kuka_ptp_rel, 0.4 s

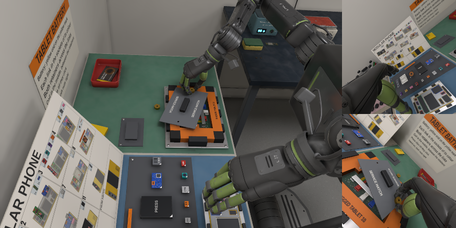R joints 119 64 -121 131 62 -58 65, 426 -214 47, 1 0 -100, 98 20 1, 11, tips 7 33 123, 24 57 124, 6 61 125, -10 43 56, -22 42 51. L joints 114 70 -73 118 88 -96 47, 407 296 248, 0 0 -100, -100 0 0, 96, tips 15 12 123, 21 -106 124, 4 -106 125, -13 -107 122, -28 -104 102. Torso joints 336. Base. Camera 575 534 710, -7 -68 -73, -100 3 7

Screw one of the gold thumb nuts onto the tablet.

R: PTP_REL {A1 -6.55, A2 -5.97, A3 7.32, A4 1.13, A5 -3.48, A6 -17.48, A7 24.13}
R: GRIP(0.0)
L: PTP_REL {A1 -0.12, A2 0.10, A3 -0.06, A4 0.18, A5 -0.08, A6 0.14, A7 0.08}
SET_torso({t1 1.2})
